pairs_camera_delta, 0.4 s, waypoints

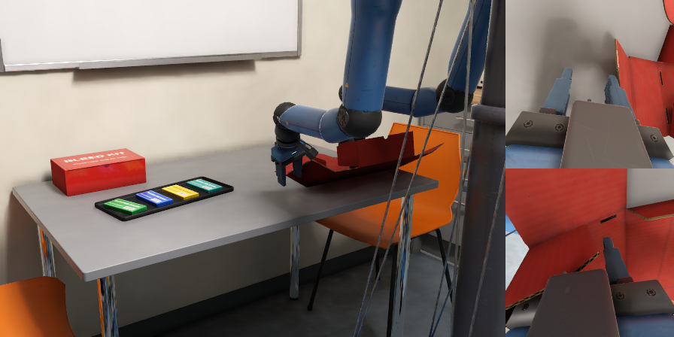R 305 -17 1736, 1 97 26, -54 -21 81, 39. L 111 24 1645, 7 76 64, 80 -43 42, 50. Base. Camera 1265, 0 -96 -27

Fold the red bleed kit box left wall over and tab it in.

R: position x=+0 y=+0 z=+0 rotation rx=+0.1 ry=+0.0 rz=-0.2 | L: position x=+3 y=+23 z=+3 rotation rx=-9.7 ry=-2.5 rz=+11.1 grip=-3 | base forward=+0 left=+0 turn_left=+0.0
